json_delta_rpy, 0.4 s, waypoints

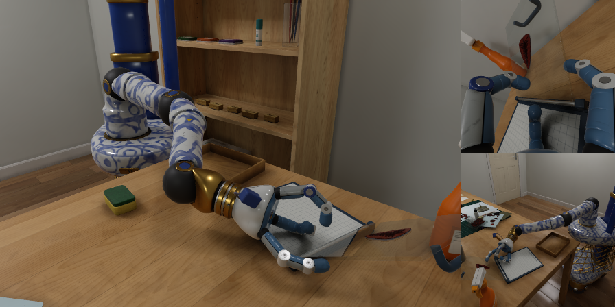R 749 479 49, 42 89 -17, 14 -25 -96, 45, tips 0 -22 131, 49 22 146, -16 4 107. Camera 1153 320 362, -92 3 -39, 4 100 -1

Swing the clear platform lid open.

{"arm": {"position": {"x": -7.0, "y": -0.2, "z": 2.8}, "rotation": {"roll": -3.4, "pitch": -13.2, "yaw": -3.4}, "grip": 0.30, "thumb": {"thumb_x": 0.0, "thumb_y": 0.5, "thumb_z": -0.1}, "index": {"index_x": -2.5, "index_y": -6.7, "index_z": -0.6}, "middle": {"middle_x": -0.2, "middle_y": 5.5, "middle_z": 2.0}}}
